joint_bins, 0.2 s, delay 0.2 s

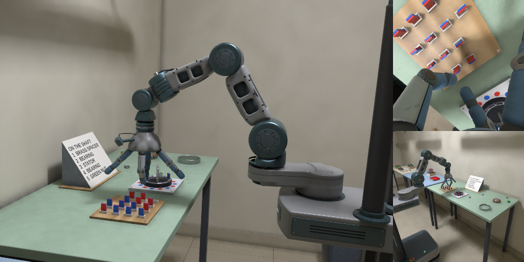R joints -13 12 24 101 2 55 79, 616 32 89, 0 -2 -100, 16 -99 2, 15, tips 0 -17 158, 124 0 138, 0 17 158, -124 0 138. Torso joints 569. Base. Camera 186 1176 456, 22 -96 -16, -97 -23 5

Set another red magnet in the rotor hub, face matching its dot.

127 129 134 133 127 116 131 23 128 128 128 128 128 128 128 128 128 128 128 128 128 128 128 128
